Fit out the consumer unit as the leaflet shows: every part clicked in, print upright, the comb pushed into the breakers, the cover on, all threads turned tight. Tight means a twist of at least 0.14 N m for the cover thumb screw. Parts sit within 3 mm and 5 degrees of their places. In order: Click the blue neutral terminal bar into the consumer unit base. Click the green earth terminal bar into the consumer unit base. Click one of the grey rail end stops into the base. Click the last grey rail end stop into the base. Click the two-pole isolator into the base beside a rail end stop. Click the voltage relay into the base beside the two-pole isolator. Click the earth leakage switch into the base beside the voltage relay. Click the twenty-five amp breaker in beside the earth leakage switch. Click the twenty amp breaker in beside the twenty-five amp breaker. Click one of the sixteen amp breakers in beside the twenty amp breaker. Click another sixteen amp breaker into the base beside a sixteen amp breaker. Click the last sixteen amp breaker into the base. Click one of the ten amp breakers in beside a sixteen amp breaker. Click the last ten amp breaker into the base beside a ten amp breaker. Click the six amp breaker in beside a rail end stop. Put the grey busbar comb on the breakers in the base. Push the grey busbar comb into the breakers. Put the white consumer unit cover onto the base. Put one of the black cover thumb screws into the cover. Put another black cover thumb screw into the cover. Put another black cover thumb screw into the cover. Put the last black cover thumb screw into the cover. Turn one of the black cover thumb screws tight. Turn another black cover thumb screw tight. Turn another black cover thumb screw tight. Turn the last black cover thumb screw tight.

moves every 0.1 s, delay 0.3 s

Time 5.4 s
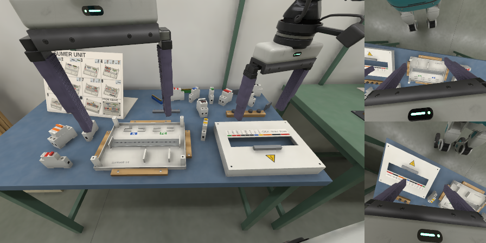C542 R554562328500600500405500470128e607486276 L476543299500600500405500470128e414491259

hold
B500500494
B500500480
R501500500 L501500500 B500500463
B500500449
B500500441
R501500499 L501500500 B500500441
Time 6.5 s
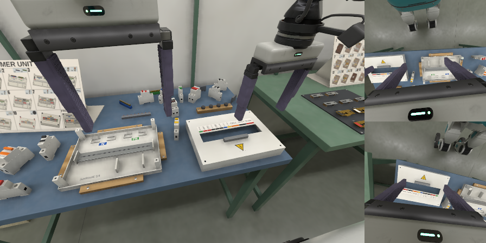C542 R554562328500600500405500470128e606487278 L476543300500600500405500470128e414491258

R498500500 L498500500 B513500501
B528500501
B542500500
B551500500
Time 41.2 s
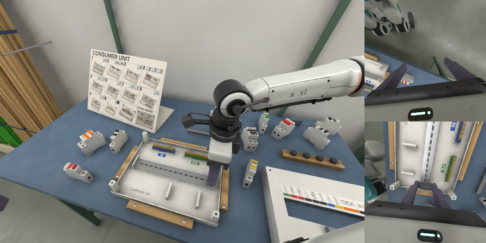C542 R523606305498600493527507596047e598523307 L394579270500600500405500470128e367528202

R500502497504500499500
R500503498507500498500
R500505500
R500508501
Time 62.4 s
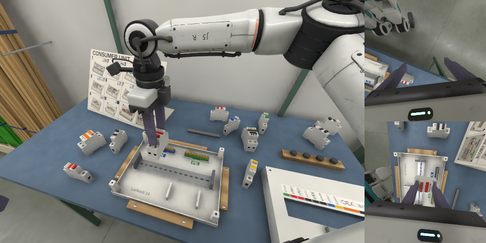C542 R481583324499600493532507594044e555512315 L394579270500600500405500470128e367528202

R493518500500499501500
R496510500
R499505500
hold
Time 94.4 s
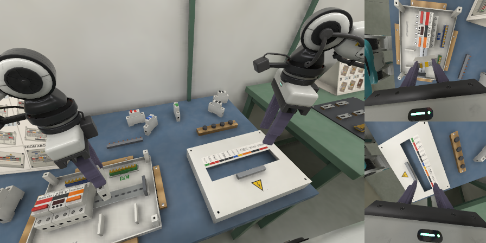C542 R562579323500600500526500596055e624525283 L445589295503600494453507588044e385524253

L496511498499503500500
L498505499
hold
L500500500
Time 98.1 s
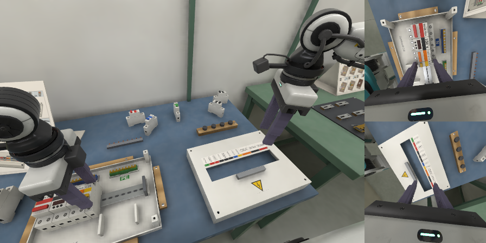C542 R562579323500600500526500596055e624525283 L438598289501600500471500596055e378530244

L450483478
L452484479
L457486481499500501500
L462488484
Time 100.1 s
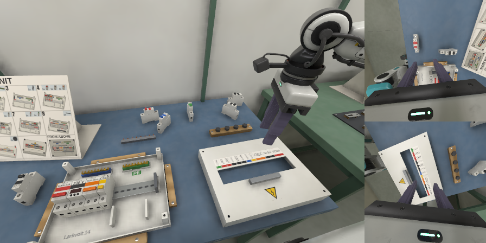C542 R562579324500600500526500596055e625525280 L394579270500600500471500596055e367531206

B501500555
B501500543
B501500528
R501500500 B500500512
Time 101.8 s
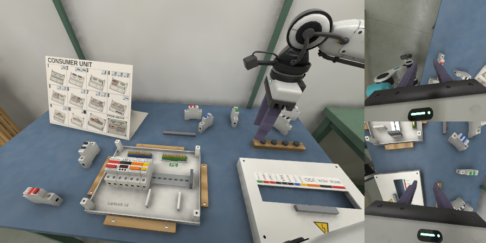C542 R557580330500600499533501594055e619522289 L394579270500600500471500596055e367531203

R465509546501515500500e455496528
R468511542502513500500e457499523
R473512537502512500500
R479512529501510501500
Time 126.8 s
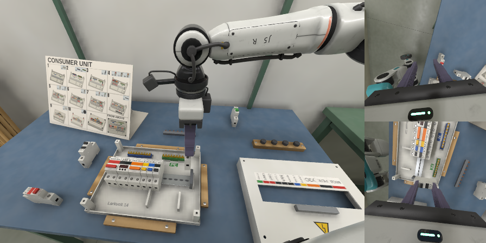C542 R502585315501600494505506600044e576509312 L394579270500600500471500596055e367531203

R490517497
R496511499e495502501
R499505499e498499500
hold
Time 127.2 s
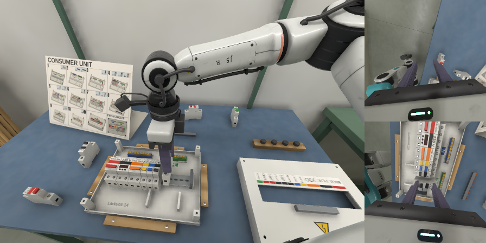C542 R490594309500600493509507599044e563513315 L394579270500600500471500596055e367531203

R500500500
hold
hold
R498503500
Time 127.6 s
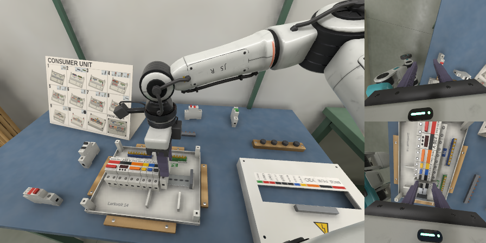C542 R488598308500600493509507599044e562513315 L394579270500600500471500596055e367531203

R497506499500500501500
R497505498
R498502497
R499501496503500499500
R499503497507500499500
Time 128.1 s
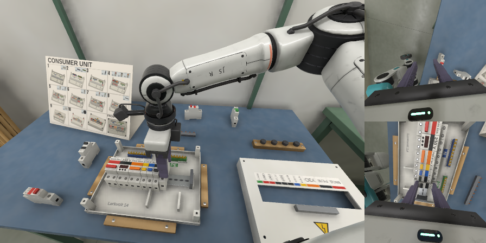C542 R488599308499600493509507599044e561514315 L394579270500600500471500596055e367531203

R500505498
R500508500
R500511501
R500513500
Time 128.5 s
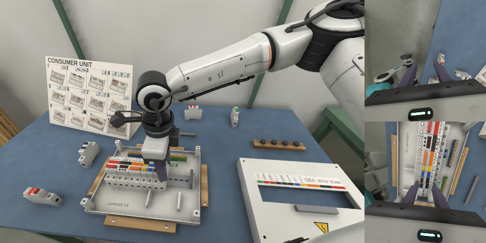C542 R487601307500600500509500600044e559513315 L394579270500600500471500596055e367531203

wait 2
R500509501
R500504500
R500501500
R500498501
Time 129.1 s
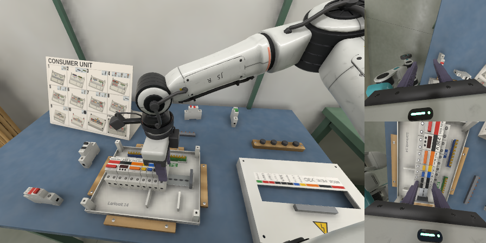C542 R487601307500600500509500600044e558513316 L394579270500600500471500596055e367531203

hold
hold
hold
R500500501500500500511
hold
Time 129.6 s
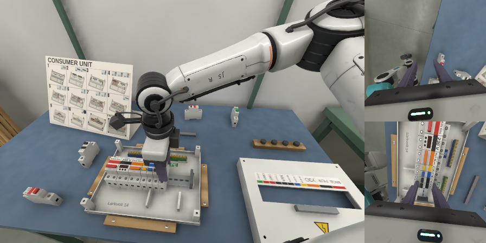C542 R487601307500600500509500600044e559513315 L394579270500600500471500596055e367531203

hold
hold
R500499499 L500500501
R501492499 L503501508500501500500
R505484501 L506503518500503500506
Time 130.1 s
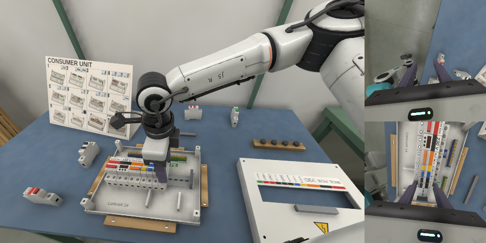C542 R487601307500600500509500600055e559513315 L394579270500600500471500596055e367531203

R517477505 L511505533500506500500
R530473507 L516506547500509500500
R543476510e546490489 L520507555500510500500
R552482511e553496486 L521508558501510500500
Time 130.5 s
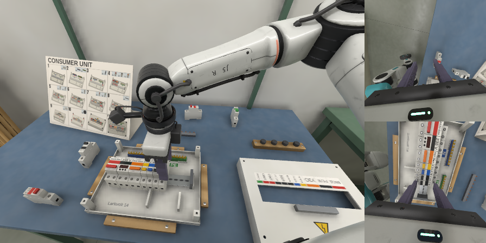C542 R488597307500600500509500600055e561511315 L395580274500600500473500596055e367530207

R556487512e556503483 L521508559501510500500
R557491512e555508480 L520509558501510501500
R558493513e551513477 L518511554502510501500
R558493513e549515473 L516512547502509500500
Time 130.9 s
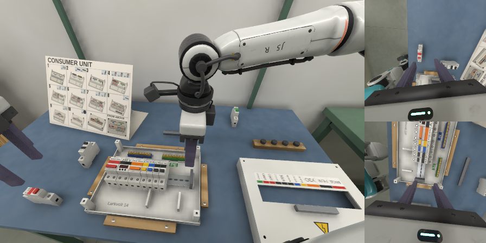C542 R509586312499600500509500600055e581507310 L404583300501600499490501599061e372528231

R557493512e544517471 L512512537501506500500
R556494512e538518471 L508513526501504500500
R551495512 L505512516502503500500
R543495510 L502509508
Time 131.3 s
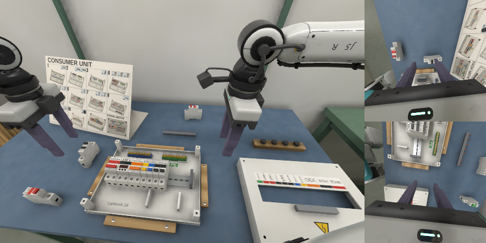C542 R534582317498600500509500600055e605513299 L412588323500600499504501600061e383528252

R535496508 L500505502
R527497506
R518498505
R511499503 L500500500500500500500
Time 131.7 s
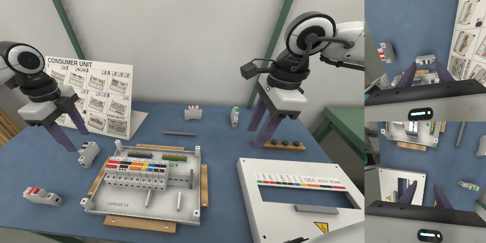C542 R553580321498600500509500600055e620521286 L414593329500600500507500600061e388531258

R505500501
hold
hold
R500500500 L500507501500501500500
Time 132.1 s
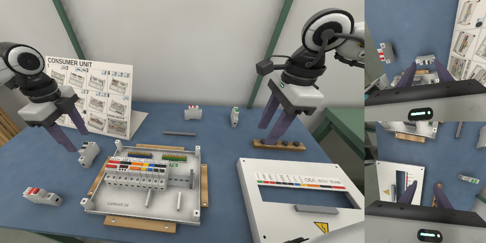C542 R562579323499600500509500600055e624525282 L414593329500600500507500600061e388531258

L500514501
L500519500500501500500
L500520499
L500516500
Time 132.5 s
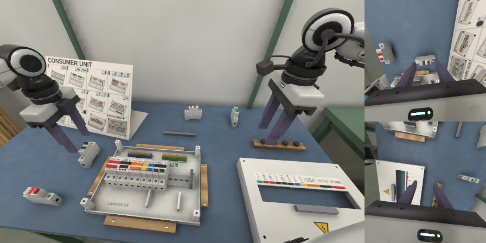C542 R563579323500600500509500600055e624525282 L414595329500600500508500600061e388531258

L500511500500500500460e500502500
L500505500500500500460e500499500
L500501500500500500460
hold
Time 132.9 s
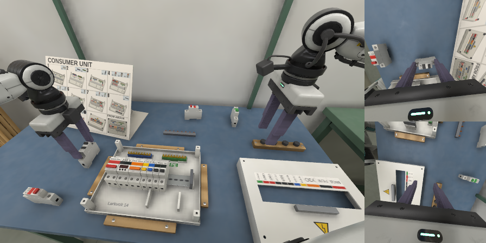C542 R563579323500600500509500600055e624525282 L414602329500600500509500600061e388535258

hold
L500500500500500500460
L500499500500500500490
L500494500500500500490
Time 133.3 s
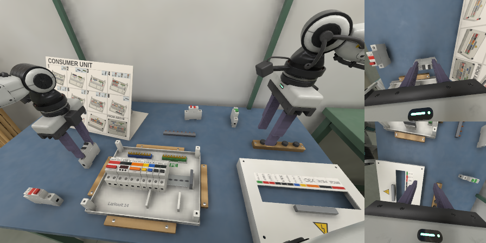C542 R562580323500600500509500600055e624525282 L414604329500600500509500600044e388536258

L500487500500500500490
L500476500
L501466500500499500500
L504457499500496500500
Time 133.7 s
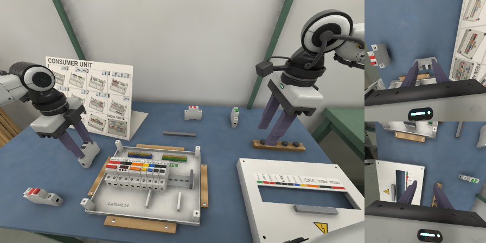C542 R563580323500600500509500600055e624525282 L414603329500600500509500600044e388535258

L509454498500491500500e506476502
L517464497500481500500
L525478494500472500500
L531489493500466500500
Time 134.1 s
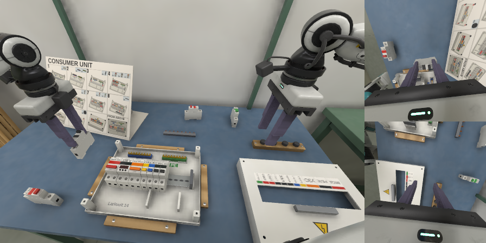C542 R563580323500600500509500600055e624525282 L415589328500600500506500600044e389529258

L535496492500462500500
L537500492501460501500e509492506
L537500492501460501500
L536499492500460500500
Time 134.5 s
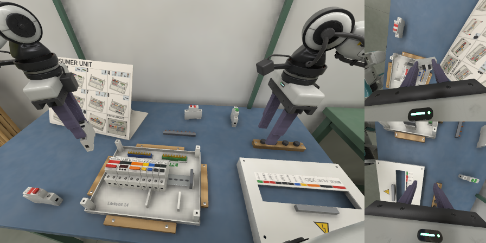C542 R563579323500600500509500600055e624525282 L427577326500600501459499591044e392522260

L536500492500459500500
L537500492500459500500e517492510
L537500492500459500500e518492510
L536500491500459500500e520492511
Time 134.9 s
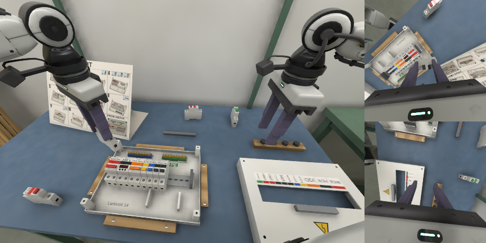C542 R562579323500600500509500600055e624525282 L443577322497600501414497551044e397519264

L536500491500460501500
L536499492500460501500
L537499492500459500500
L537500492500459500500e525492508
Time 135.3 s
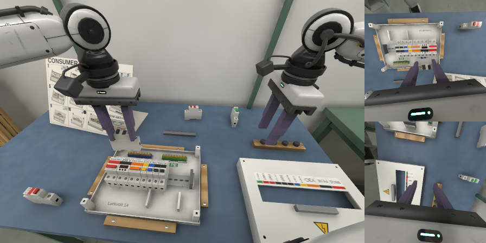C542 R562579323500600500509500600055e624525282 L460577318496600499401496490044e405516268

L536500492500459500500e526491507
L536499492499460500500e526492506
L535501492499461500500
L531507492500464500500
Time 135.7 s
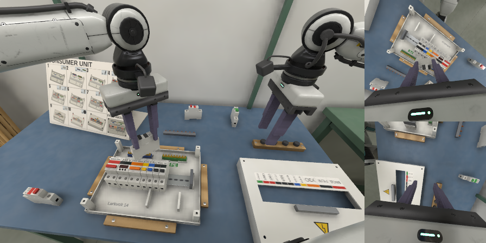C542 R563579323500600500509500600055e624525282 L476577315496600496426494433044e417513273

L525515493500468500500
L515527494499477500500
L507535496500487500500
L500534497500494499500e497513504
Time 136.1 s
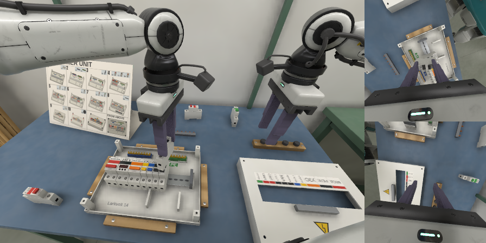C542 R562579323500600500509500600055e624525282 L491579311498600494474493404044e428510276

L497528498500498499500e495509502
L497519499e496507501
L498511500
L499504500
